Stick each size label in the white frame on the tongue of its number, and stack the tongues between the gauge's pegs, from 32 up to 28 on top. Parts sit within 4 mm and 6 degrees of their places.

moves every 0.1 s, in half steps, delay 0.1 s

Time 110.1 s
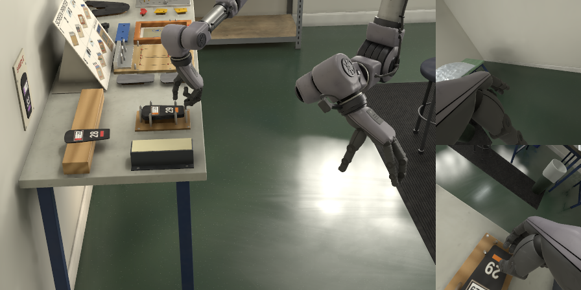C531 R466741719454589503589546507022t515529624i522566625m505566625r489540566l473538559e518663766 L577698543493598481412504548096t515512623i526395624m505394625r484394622l460398603e597674634

R432484447496496513500t500503499i500497499m500498499
R416498435497498510500t500501500i500499500m500499500
R416502435497498510500i500499500
R417502437497498510500t500504500i500498500m500499500r500500499l500500499
R419500438497498510500t500500501i500500501m500500501r500500501l500500501
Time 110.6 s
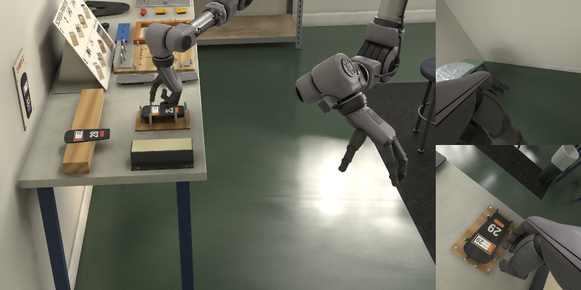C531 R447738704444583498583556507021t515529624i522564625m505566625r489540566l473538559e511668755 L578698543493598480412504547096t515512623i526395624m505394625r484394622l460398603e597674634

R419500438495498511500t500501500i500499500m500499500l500500501
R419500436496496513500t500498500i500501500r500500501l500500501
R419500436498496512500m500499500
R421502440497498510500
R430512447497498508500
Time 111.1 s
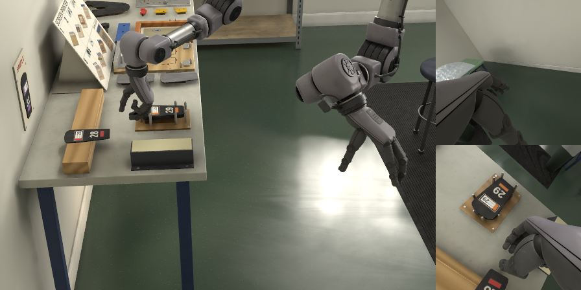C531 R425738688437577495577563508020t515529624i522564625m505564625r489540566l473538560e500672734 L578698543493598480412504547096t515512623i526395624m505394625r484394622l460398603e597674634

R444524459497498508500
R471530478
R491530493
R500520500
hold
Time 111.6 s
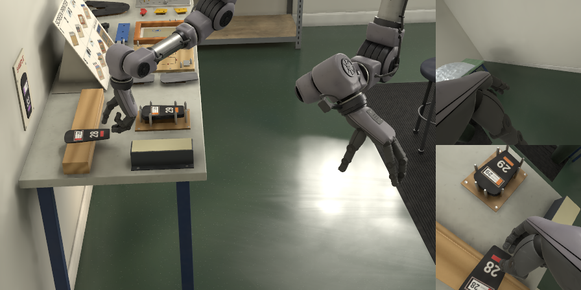C531 R415744681434575493574567507020t515529624i522564625m505564625r489540566l473538560e494671720 L577698543493598480412504547096t515512623i526395624m505394625r484394622l460398603e597674634

hold
hold
R500510502
R498520502
R496530501
R492530499
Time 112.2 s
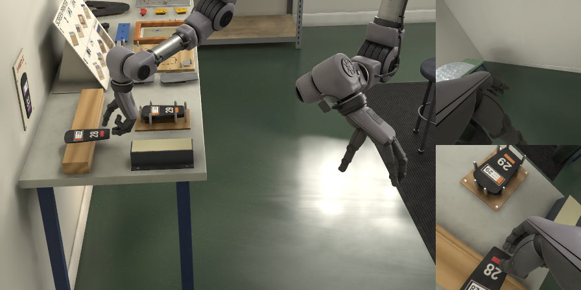C531 R415746681434574493574567507020t515529624i522564625m505564625r489540566l473538560e494671719 L577698543493598480412504547096t515512623i526395624m505394625r484394622l460398603e597674634

R486520498
R482510498t500501500i500498500m500498500
R486504498500500502500t500504500i500495500m500495500
R496502499501500504500m500495500
R502502500501500504500t500504500i500495500m500495500
